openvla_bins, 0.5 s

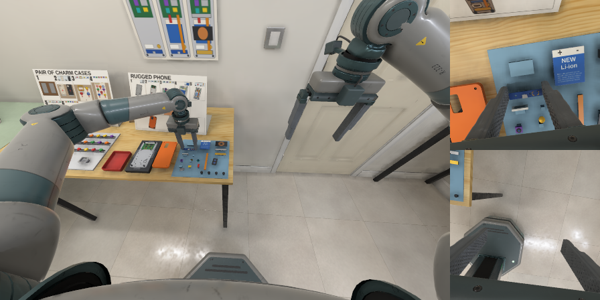R 255 -44 434, 0 66 75, 100 4 -3, 128. L -181 -16 758, 0 67 75, 100 4 -3, 57. Base. Camera 1384, 0 -66 -75

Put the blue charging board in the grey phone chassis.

128 128 128 128 128 128 255 78 126 92 128 128 128 109 128 128 128
